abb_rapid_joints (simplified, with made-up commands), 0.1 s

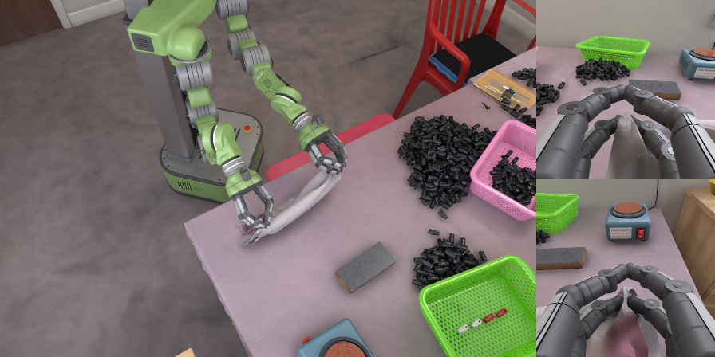R joints 57 11 69 72 159 105 -130, 453 -675 149, 66 -63 -41, -69 -72 0, 0, tips 18 -3 146, 18 5 148, -18 7 144, -18 -9 144. L joints -56 56 42 16 141 46 -76, 611 -448 150, 76 -60 -22, -62 -78 0, 0, tips 18 3 146, 18 -6 148, -18 -7 148, -18 6 148. Torso joints 316. Camera 583 -1133 1087, -14 53 -84, 97 26 0
T_ROB_R: MoveAbsJ [57.1,10.8,69.0,72.3,158.8,105.4,-129.7], v10, fine, tool0;
T_ROB_R: g_MoveTo 0.0;
T_ROB_R: Set_thumb [18.4,-3.1,145.8];
T_ROB_R: Set_index [18.4,5.4,147.8];
T_ROB_R: Set_middle [-18.4,7.1,144.0];
T_ROB_R: Set_ring [-18.4,-8.6,144.3];
T_ROB_L: MoveAbsJ [-55.6,55.5,41.7,15.5,140.9,45.8,-76.5], v10, fine, tool0;
T_ROB_L: g_MoveTo 0.0;
T_ROB_L: Set_thumb [18.4,3.1,146.4];
T_ROB_L: Set_index [18.4,-5.5,147.7];
T_ROB_L: Set_middle [-18.4,-6.7,147.6];
T_ROB_L: Set_ring [-18.4,6.4,147.6];
Set_torso [316.4];

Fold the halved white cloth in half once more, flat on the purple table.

T_ROB_R: MoveAbsJ [58.0,9.1,74.3,74.6,155.9,112.1,-132.0], v300, fine, tool0;
T_ROB_R: g_MoveTo 0.5;
T_ROB_R: Set_thumb [18.4,29.1,121.9];
T_ROB_R: Set_index [18.4,-43.5,105.2];
T_ROB_R: Set_middle [-18.4,-32.2,113.8];
T_ROB_R: Set_ring [-18.4,32.1,113.5];
T_ROB_L: MoveAbsJ [-55.5,51.4,51.4,15.7,143.6,52.3,-83.5], v400, fine, tool0;
T_ROB_L: Set_thumb [18.4,-30.4,121.4];
T_ROB_L: Set_index [18.4,42.4,105.8];
T_ROB_L: Set_middle [-18.4,42.0,106.2];
T_ROB_L: Set_ring [-18.4,-41.8,105.7];
